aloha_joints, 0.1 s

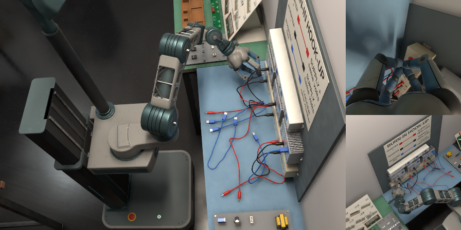R joints -6 -64 48 86 62 31 69, 610 311 93, 69 -32 -65, 45 -51 73, 6, tips 0 -14 153, 10 0 151, 0 10 152, -13 0 153. Torso joints 528. Base. Camera 469 -579 1377, -15 48 -87, 99 3 -16
[-0.107, -1.120, 0.839, 1.496, 1.082, 0.540, 1.211, 0.04, 0.000, -0.014, 0.153, 0.010, 0.000, 0.151, 0.000, 0.010, 0.152, -0.013, 0.000, 0.153, 0.528, 0.000, 0.000, 0.000]

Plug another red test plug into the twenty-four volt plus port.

[-0.120, -1.093, 0.844, 1.472, 1.082, 0.555, 1.189, 0.00, 0.000, -0.009, 0.150, 0.004, 0.000, 0.147, 0.000, 0.003, 0.148, -0.002, 0.000, 0.147, 0.528, 0.000, 0.000, 0.000]
